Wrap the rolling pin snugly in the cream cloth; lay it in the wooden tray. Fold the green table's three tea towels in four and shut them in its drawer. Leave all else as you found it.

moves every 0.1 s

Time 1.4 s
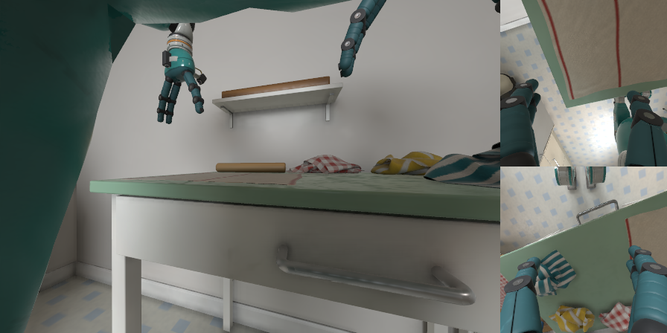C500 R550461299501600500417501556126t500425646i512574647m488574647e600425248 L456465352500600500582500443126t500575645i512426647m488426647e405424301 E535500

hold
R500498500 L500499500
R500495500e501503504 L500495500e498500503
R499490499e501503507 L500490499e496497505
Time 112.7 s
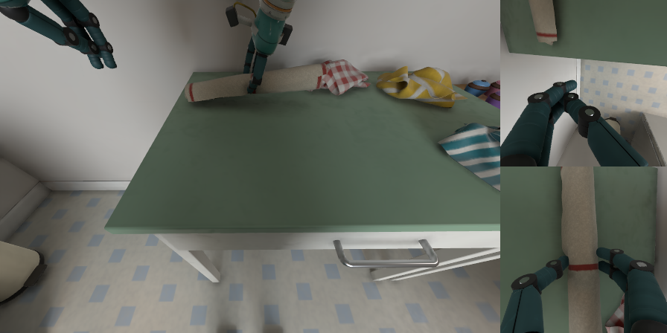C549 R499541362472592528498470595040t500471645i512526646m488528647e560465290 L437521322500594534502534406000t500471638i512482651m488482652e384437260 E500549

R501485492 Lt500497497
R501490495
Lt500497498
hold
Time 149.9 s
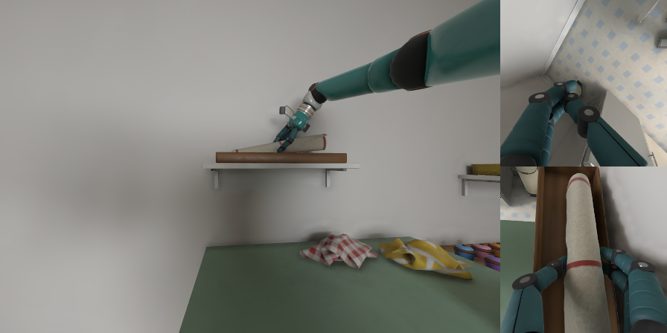C500 R525482403444581515490475596038t500472645i512529647m488526646e579452324 L391541251476594525565534432000t500471639i512482651m488483651e394457169 E457500

R499499501499502492500
R499500501499502492500
R499500500499502492500
R499500500499501492500m500484495
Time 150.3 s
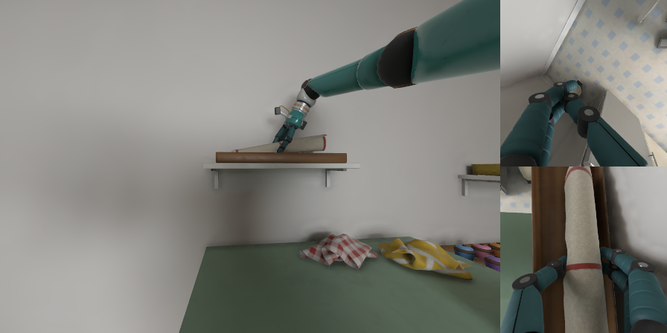C500 R525482404454588515490478597038t500472645i512529647m488526646e573450325 L391541251476594525565534432000t500471639i512482651m488483651e394457169 E457500

R499500500499501492500
R499500500499502492500
R499500500499502492500
R499501500499502491500
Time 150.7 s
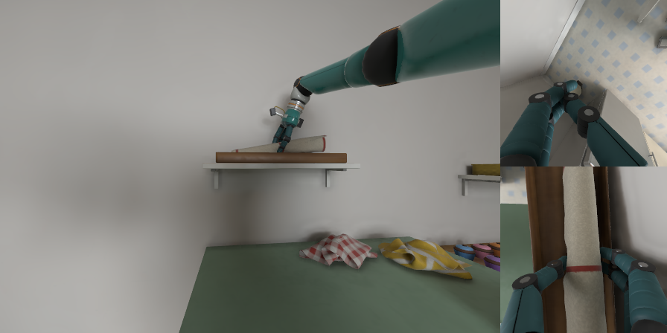C500 R525483404465592515490480598038t500472645i512529646m488526646e566449326 L391541251476594525565534433000t500471639i512482651m488483651e394457169 E457500

R499501501499502491500
R499500500499501494500
hold
R501499500
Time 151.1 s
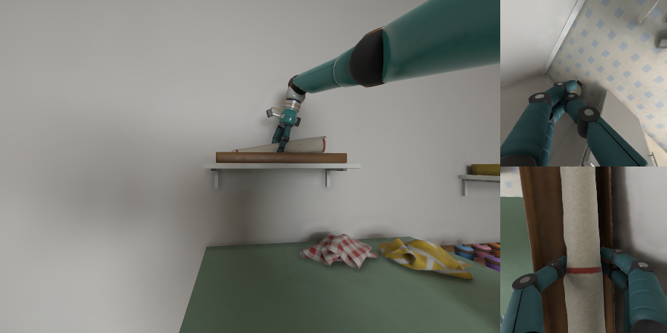C500 R525483404471595514490482598038t500472645i512529646m488526646e559449326 L391541251476594525565534432000t500471639i512482651m488483651e394457169 E457500

R501499500500500499500
hold
hold
hold
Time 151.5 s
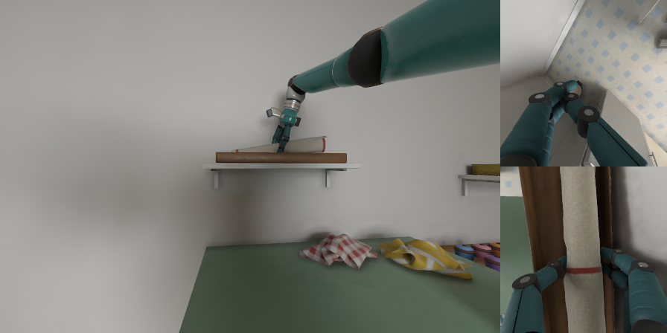C500 R525483404472595514490482598038t500472645i512529646m488526646e558449326 L391541251476594525565534432000t500471639i512482651m488483651e394457169 E457500

R500502499500500499500
R500504499
R501505500
R500505500500500499500
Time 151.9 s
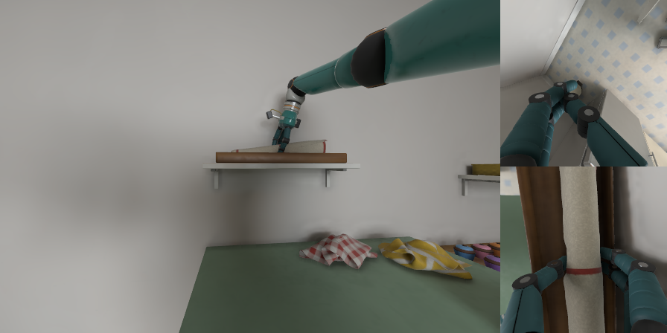C500 R525484404472595514490482598038t500472645i512529646m488526647e560449326 L391541251476594525565534433000t500471639i512482651m488483651e394457169 E457500

R500506499
R500506499
R500505499500500499500
R500504500500500498500
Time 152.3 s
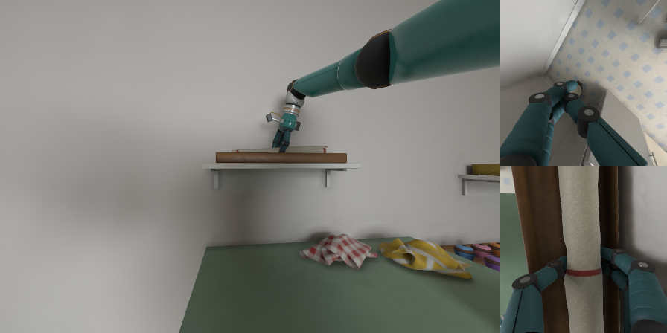C500 R525487404473595514490482598038t500472645i512529646m488527647e563450326 L391541251476594525565534433000t500471639i512482651m488483651e394457169 E457500

R500503500
R500501499
hold
hold
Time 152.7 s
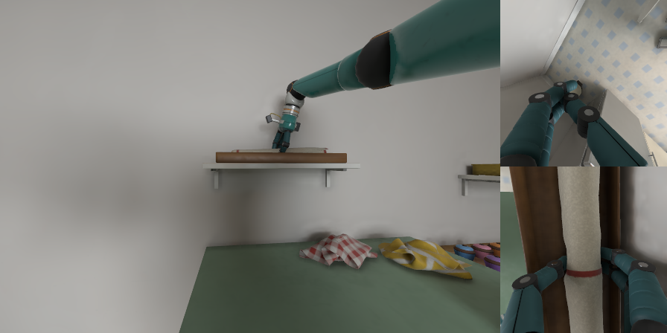C500 R525488404474595514490482598038t500472645i512529646m488527647e563450326 L391541251476594525565534433000t500471639i512482651m488483651e394457169 E457500

hold
hold
R500501500
R499501500
R499501500
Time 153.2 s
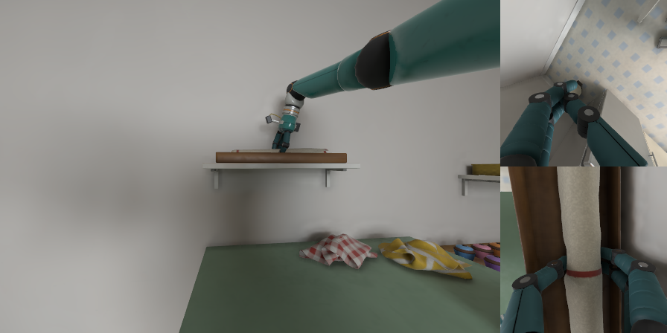C500 R525488404474595514490483598038t500472645i512529646m488527647e563450326 L391541251476594525565534433000t500471639i512482651m488483651e394457169 E457500

hold
hold
R500499500
hold
hold
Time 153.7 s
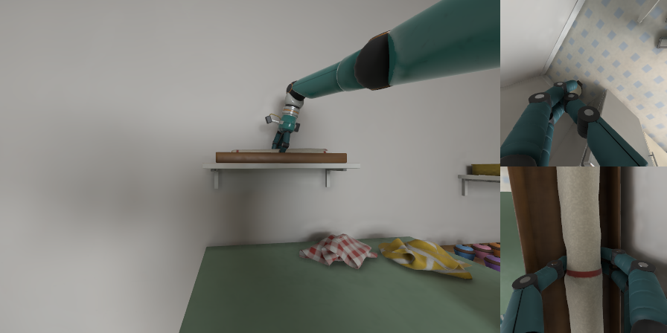C500 R525489404474595514490483598038t500472645i512529646m488527647e562450326 L391541251476594525565534433000t500471639i512482651m488483651e394457169 E457500

hold
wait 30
R500500500
R500501500
hold
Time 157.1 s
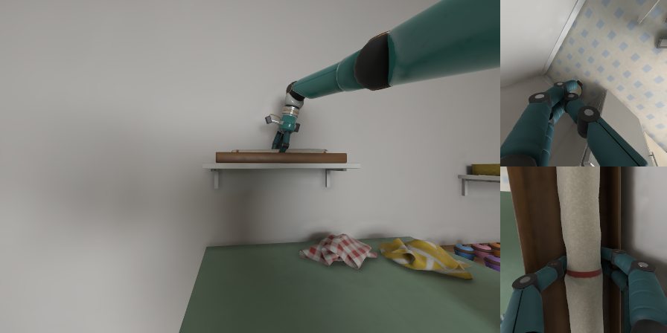C500 R525489404474596514490483598038t500472645i512529646m488527647e562450327 L391541251476594525565534433000t500471639i512482651m488483651e394457169 E457500

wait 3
Rt500520493i500483496m500485495
Rt500518495i500485497m500487497
R500500500500500500500t500517495i500486497m500488497
Rt500510497i500491498m500493498
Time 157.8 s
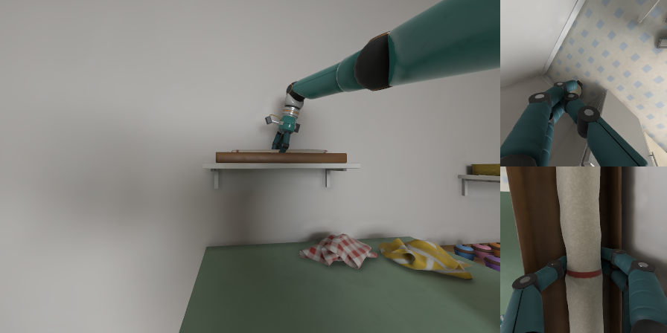C500 R525489404474595514490483598039t500472645i512529646m488527647e562450327 L391541251476594525565534433000t500471639i512482651m488483651e394457169 E457500

R500499500t500501500i500498500m500500499
Rt500497500i500501500m500503499
Rt500497500i500501500m500503500
Rt500498500i500501500m500503500
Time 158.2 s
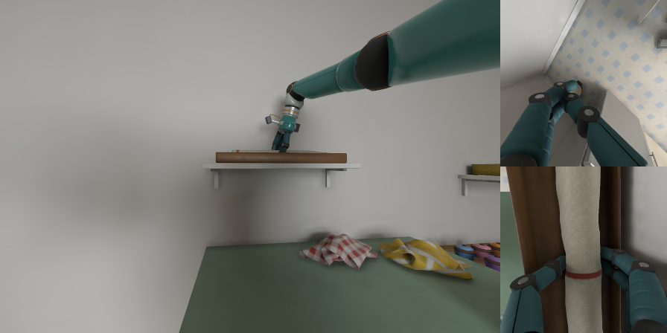C500 R525489404474595514490482598044t500469645i512530647m488530646e562450327 L391541251476594525565534433000t500471639i512482651m488483651e394457169 E457500

Rt500495500i500505500m500505500
Rt500496500i500504500
hold
hold
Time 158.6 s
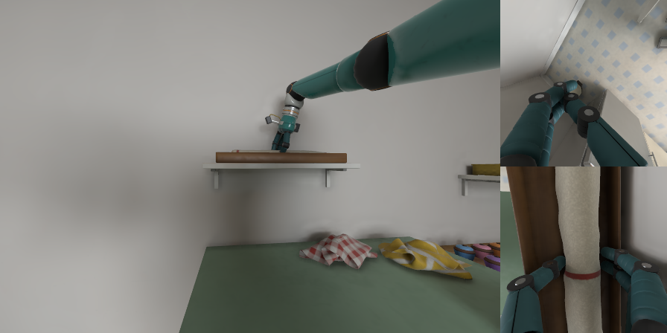C500 R525489404474595514490483598052t500465645i512533647m488534646e562450327 L391541251476594525565534433000t500471639i512482651m488483651e394457169 E457500

R500500501t500496500i500505500m500504500
Rm500504500
hold
Rm500505500
R500499500m500505500
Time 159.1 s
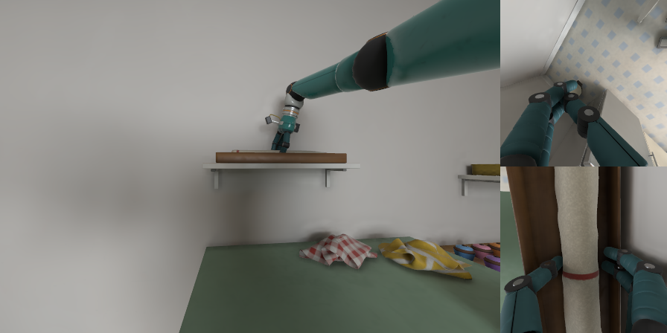C500 R525489404474595514490483598057t500462645i512538647m488534646e562451327 L391541251476594525565534433000t500471639i512482651m488483651e394457169 E457500

R500495500501500500500m500506500
R500493500502500500500m500506500
R501492499502500501500
R501491498502500501500m500501500
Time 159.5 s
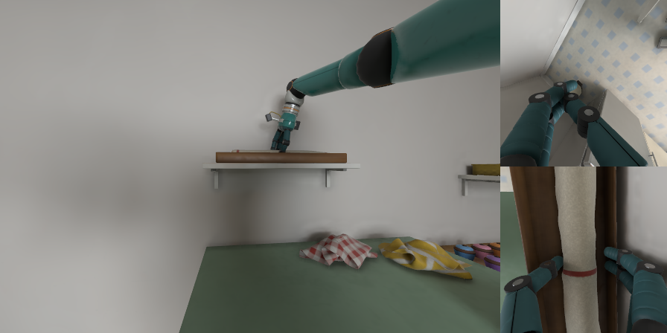C500 R525486404474595516490480598061t500461645i512538646m488540646e564449326 L391541251476594525565534432000t500471639i512482651m488483651e394457169 E457500

R500491498m500498500
R500492499501500500500
R499492499502500500500
R500490498503500500500
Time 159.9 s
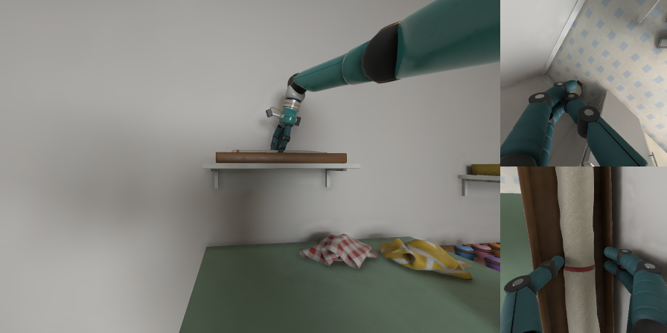C500 R525482404473594519490478597060t500461645i512538646m488539646e566447325 L391541251476594525565534433000t500471639i512482651m488483651e394457169 E457500

R501488496504500500500e513489494
R501486494504500501500
R500485493505500501500
R501485494505500500500
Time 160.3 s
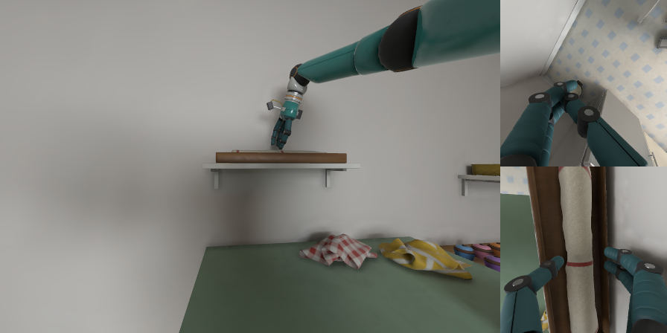C500 R525476402473593525490471595060t500461645i512538646m488539646e573443322 L391541251476594525565534433000t500471639i512482651m488483651e394457169 E457500

R501485494505500500500
R500485492505500501500t500496500i500503500m500503500
R500486489505500501500
R500486487505500501500t500494500i500506500m500506500
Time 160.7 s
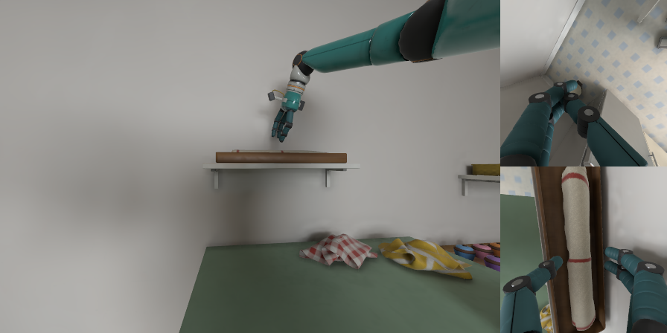C500 R525470398472590533491464593064t500459645i512540647m488540646e580441319 L391541251476594525565534433000t500471639i512482651m488483651e394457169 E457500

R500486487505500501500
R500487487505500500500t500494500i500506500m500505500
R500487486505500500500t500495500i500505500m500505500
R500489488504500500500
